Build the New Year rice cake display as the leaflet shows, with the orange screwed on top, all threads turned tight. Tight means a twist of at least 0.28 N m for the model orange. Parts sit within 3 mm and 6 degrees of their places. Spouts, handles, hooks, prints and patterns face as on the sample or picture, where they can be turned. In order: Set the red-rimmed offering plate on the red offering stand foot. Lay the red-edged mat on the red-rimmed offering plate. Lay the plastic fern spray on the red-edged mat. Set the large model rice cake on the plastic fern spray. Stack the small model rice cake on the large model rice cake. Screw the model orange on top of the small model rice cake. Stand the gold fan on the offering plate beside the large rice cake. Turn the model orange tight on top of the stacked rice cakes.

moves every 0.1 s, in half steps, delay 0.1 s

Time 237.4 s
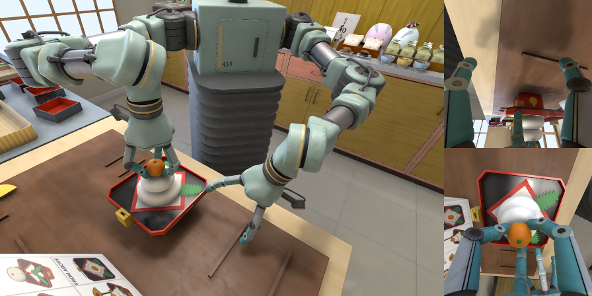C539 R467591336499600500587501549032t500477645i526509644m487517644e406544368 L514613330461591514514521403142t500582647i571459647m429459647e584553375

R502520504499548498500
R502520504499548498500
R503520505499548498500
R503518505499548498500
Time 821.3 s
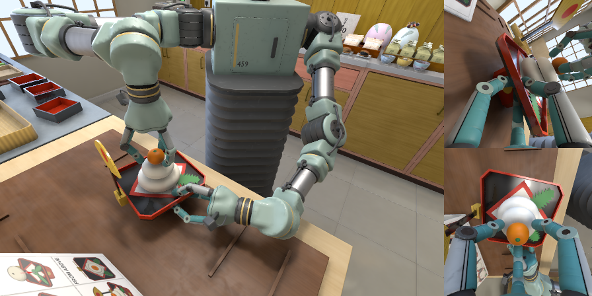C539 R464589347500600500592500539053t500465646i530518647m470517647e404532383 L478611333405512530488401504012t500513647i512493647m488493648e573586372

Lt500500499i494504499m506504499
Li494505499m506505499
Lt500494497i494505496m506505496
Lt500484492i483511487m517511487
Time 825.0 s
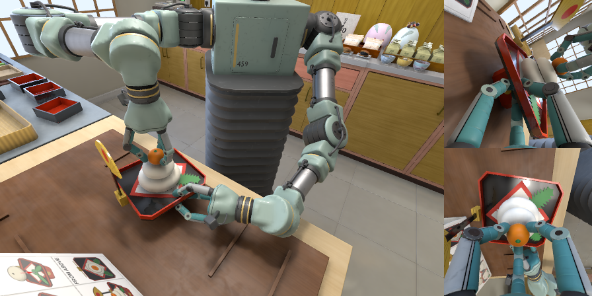C539 R464589347501600500595500532034t500476645i521511646m478514646e404532383 L478611334405512527488401503001t500510646i505494646m495494646e575587372

R501506502500540500500t500530483i461481471m539475470 L510496515500484500500
R501506502500540500500t500531481i459481468m539473467 L510496515500484500500
R498504501501540502500t500531482 L510496515500484500500
R498504501501540502500m538472468 L510496515500486500500
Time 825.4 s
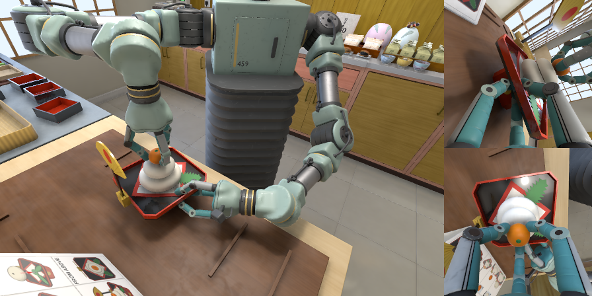C539 R464590347501600500599499511033t500477645i522511646m480516646e404532384 L479611335402512518488401502001t500510645i505494646m495494646e583592376

R500504500501540502500 L509496513500486500500
R500504500500542500500t500530482i458482468m537471468 L509496513500486500500
R500504500500542500500 L509496513500484500500
R500504500500542500500 L510496515501484502500
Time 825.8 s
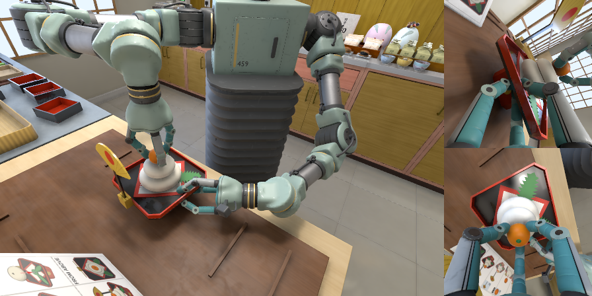C539 R464590347501600500599499489033t500477645i522510646m481516646e404530384 L480611337401512510488401502001t500509645i505494646m495494646e589595379

R500504500500542500500i457483468m536470468 L508498516500484500500
R500504500501542502500 L508496516500484500500
R500504500499540503500 L508496516500484500500
R500504500499538503500 L508496516500486500500
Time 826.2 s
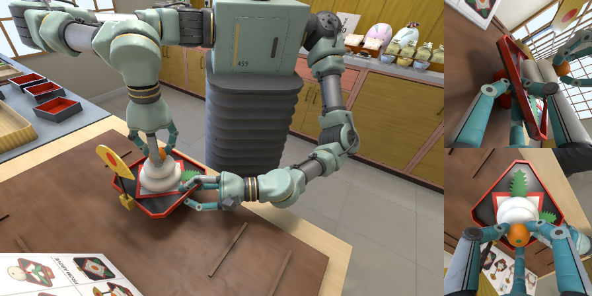C539 R464590348501600500595499468033t500477645i523510646m481516646e404529384 L481611338401512501488401500001t500509645i505494646m496493646e593598382

R500504500498528501500i457485468m535469468
R499504498500518500500
R499504498
Lt500472480
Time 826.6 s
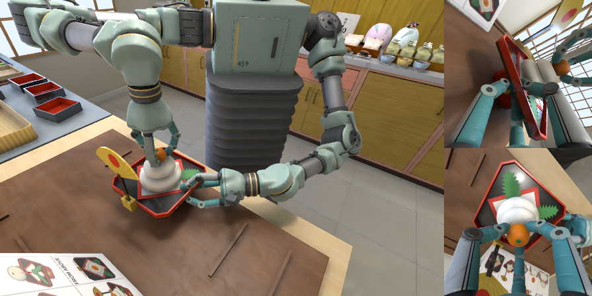C539 R464590348501600500589499455033t500476645i522511646m480515646e404528384 L482611339401512496488401500001t500509645i506493646m496493646e596600383

hold
Ri456485468m535468468
R499504498498504501500 L502496506500500500500
R500504500498510501500
R500504500500516500500
R498504501500520500500i456487468m535467468
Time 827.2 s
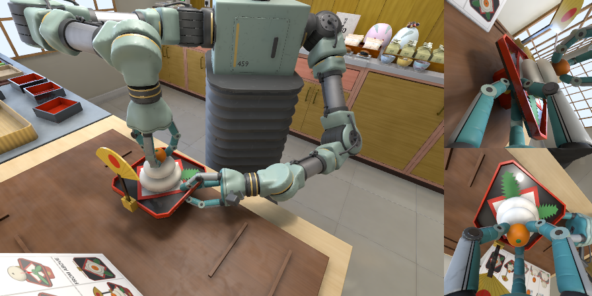C539 R465590347501600500589499454033t500476645i522510646m480515646e404528384 L482611339401512496488401500001t500509645i506493646m496493646e597600384

R498504501501520502500
R497504499501520502500
R499504498501520502500
R499504498500520500500
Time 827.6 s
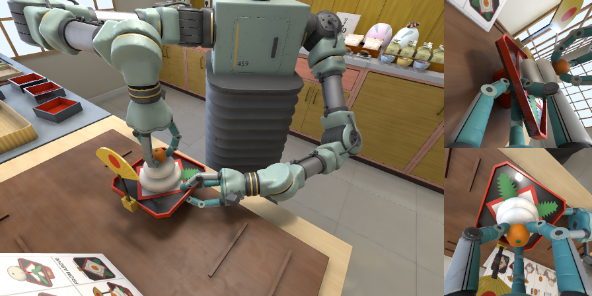C539 R465590348501600500584499445033t500476645i521512645m479514646e404528384 L482611339401512496488401500001t500509645i506493647m496493646e597600384

R500504500500520500500m535468468
R500504500500520500500
R500504500500522500500 Li466523465
R500504500500522500500
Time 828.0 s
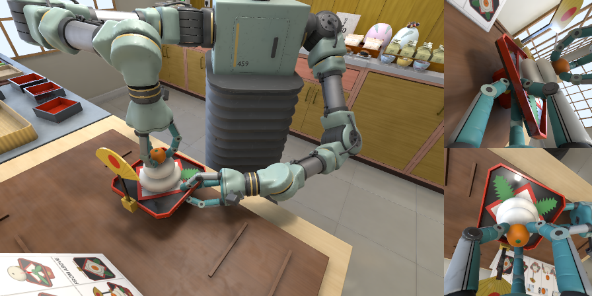C539 R465590347501600500578499437033t500476645i521512645m479514646e404527384 L482611339401512496488401500001t500509645i506493647m496493646e597600384

R500504500500520500500
R498504501501520502500
R498504501501520502500 L503498505
R498504501501520502500
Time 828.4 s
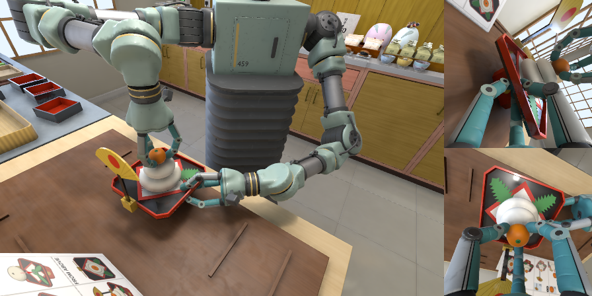C539 R465590347501600500571499430033t500476645i521512645m479514646e404527384 L482610339401512496488401500001t500509645i506493647m497493646e597600384

R500504500500520500500
R500504500500522500500
R500504500500522500500i457488469m534467469
R498504501500522500500
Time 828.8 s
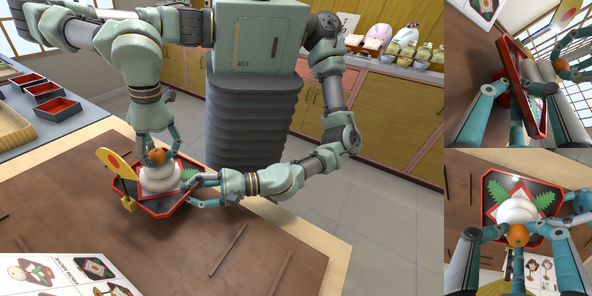C539 R465590347501600500564499423033t500476645i521511645m479515646e404526384 L482610339401512496488401500001t500509645i506493647m497493646e597600384

R498504501500520500500i456489469m534466467
R498504501500518500500
R501498502500498500500 L501496502500500500500
Rt501531482i455490468m533464467
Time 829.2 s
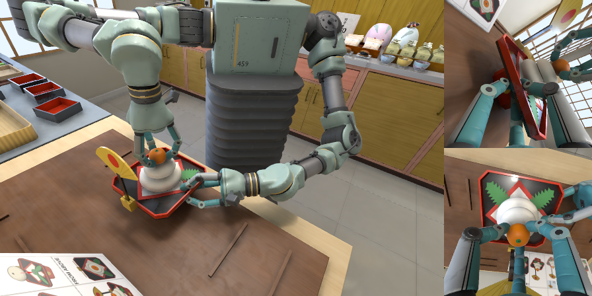C539 R465590347501600500558499418033t500476645i523510645m481515645e404526384 L482611339401512496488401500001t500509645i507493647m497493646e597600384

Rt501531482i454491468m532464468
R501498502
hold
hold
